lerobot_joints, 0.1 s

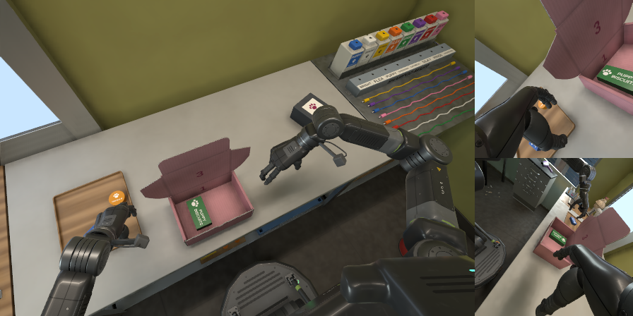R joints 79 53 -66 112 104 -72 -31, 410 -138 156, -1 -1 -100, 6 100 -1, 96, tips 15 -12 123, 24 104 125, 6 106 125, -10 40 66, -21 39 60. L joints 77 79 -72 114 76 -56 20, 469 339 123, 0 -1 -100, -95 31 0, 63, tips 15 -8 124, 24 -86 125, 6 -86 125, -10 -40 66, -22 -39 59. Torso joints 252. Base. Camera 180 170 859, 42 -26 -87, -46 -89 4
{"right_j1.pos": 78.7, "right_j2.pos": 53.2, "right_j3.pos": -65.9, "right_j4.pos": 111.5, "right_j5.pos": 104.3, "right_j6.pos": -72.3, "right_j7.pos": -31.1, "right_grip.pos": 100, "right_thumb_x.pos": 15.0, "right_thumb_y.pos": -12.5, "right_thumb_z.pos": 122.9, "right_index_x.pos": 23.7, "right_index_y.pos": 104.4, "right_index_z.pos": 124.8, "right_middle_x.pos": 6.4, "right_middle_y.pos": 106.0, "right_middle_z.pos": 125.4, "right_ring_x.pos": -9.8, "right_ring_y.pos": 40.2, "right_ring_z.pos": 65.9, "right_little_x.pos": -21.4, "right_little_y.pos": 39.2, "right_little_z.pos": 59.7, "left_j1.pos": 76.6, "left_j2.pos": 78.7, "left_j3.pos": -72.0, "left_j4.pos": 113.7, "left_j5.pos": 75.7, "left_j6.pos": -56.3, "left_j7.pos": 19.6, "left_grip.pos": 66, "left_thumb_x.pos": 14.9, "left_thumb_y.pos": -7.6, "left_thumb_z.pos": 124.3, "left_index_x.pos": 23.9, "left_index_y.pos": -85.7, "left_index_z.pos": 125.4, "left_middle_x.pos": 6.0, "left_middle_y.pos": -85.6, "left_middle_z.pos": 125.1, "left_ring_x.pos": -9.9, "left_ring_y.pos": -40.1, "left_ring_z.pos": 66.0, "left_little_x.pos": -21.6, "left_little_y.pos": -39.4, "left_little_z.pos": 59.2, "t1.pos": 252.1, "forward.pos": 0.0, "left.pos": 0.0, "turn_left.pos": 0.0}

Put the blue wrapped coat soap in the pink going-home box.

{"right_j1.pos": 78.7, "right_j2.pos": 53.2, "right_j3.pos": -66.0, "right_j4.pos": 111.5, "right_j5.pos": 104.3, "right_j6.pos": -72.3, "right_j7.pos": -31.1, "right_grip.pos": 100, "right_thumb_x.pos": 15.1, "right_thumb_y.pos": -12.2, "right_thumb_z.pos": 122.6, "right_index_x.pos": 24.0, "right_index_y.pos": 105.8, "right_index_z.pos": 124.1, "right_middle_x.pos": 6.2, "right_middle_y.pos": 105.4, "right_middle_z.pos": 125.1, "right_ring_x.pos": -9.8, "right_ring_y.pos": 40.1, "right_ring_z.pos": 66.0, "right_little_x.pos": -21.1, "right_little_y.pos": 39.2, "right_little_z.pos": 59.8, "left_j1.pos": 76.3, "left_j2.pos": 77.9, "left_j3.pos": -71.9, "left_j4.pos": 111.7, "left_j5.pos": 68.9, "left_j6.pos": -58.6, "left_j7.pos": 30.1, "left_grip.pos": 66, "left_thumb_x.pos": 15.0, "left_thumb_y.pos": -7.6, "left_thumb_z.pos": 124.4, "left_index_x.pos": 23.8, "left_index_y.pos": -86.0, "left_index_z.pos": 125.3, "left_middle_x.pos": 6.0, "left_middle_y.pos": -85.9, "left_middle_z.pos": 125.1, "left_ring_x.pos": -9.9, "left_ring_y.pos": -40.0, "left_ring_z.pos": 66.0, "left_little_x.pos": -21.4, "left_little_y.pos": -39.4, "left_little_z.pos": 58.9, "t1.pos": 252.1, "forward.pos": 0.0, "left.pos": 0.1, "turn_left.pos": 0.0}
